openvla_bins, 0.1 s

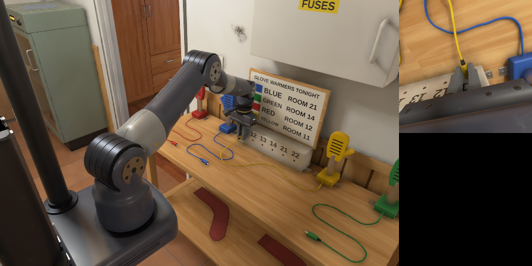R 185 14 1225, 1 85 52, -68 -38 63, 13. Base. Camera 699, -1 -85 -52

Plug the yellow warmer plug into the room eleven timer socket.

128 128 128 128 128 128 75 128 128 128
